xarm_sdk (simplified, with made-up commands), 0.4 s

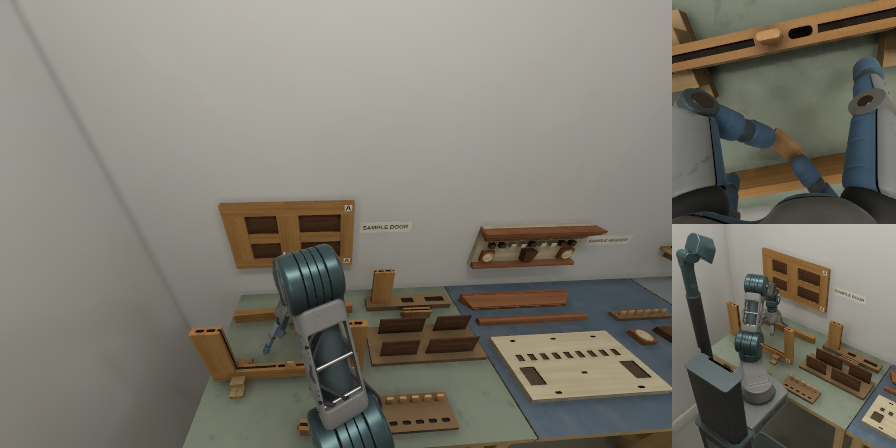R 503 271 73, 0 0 -100, 82 57 0, 30, tips 0 -24 127, 106 0 152, 0 25 128, -102 0 153. Base. Camera 30 159 785, 85 -5 -52, -5 -100 0
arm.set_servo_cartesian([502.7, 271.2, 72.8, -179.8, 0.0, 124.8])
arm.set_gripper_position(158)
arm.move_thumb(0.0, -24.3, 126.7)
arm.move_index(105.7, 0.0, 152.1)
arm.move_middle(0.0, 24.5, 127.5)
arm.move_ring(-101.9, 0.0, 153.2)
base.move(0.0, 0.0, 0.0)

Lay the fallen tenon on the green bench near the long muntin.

arm.set_servo_cartesian([462.4, 272.0, 110.9, -179.8, -0.1, 120.4])
arm.set_gripper_position(79)
arm.move_thumb(0.0, -22.8, 125.6)
arm.move_index(105.2, 0.0, 152.4)
arm.move_middle(0.0, 22.3, 125.9)
base.move(0.1, 0.0, 0.0)
